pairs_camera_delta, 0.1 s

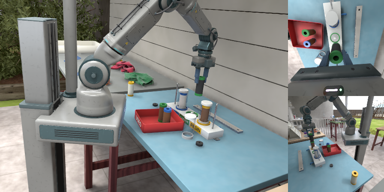R 283 -78 1228, -8 94 34, 89 -9 45, 38. Base. Camera 557, 7 -94 -34

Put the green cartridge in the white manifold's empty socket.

position x=-16 y=+40 z=+27 rotation rx=+0.1 ry=+0.0 rz=+0.1 grip=-10 | base forward=+0 left=+0 turn_left=+0.0
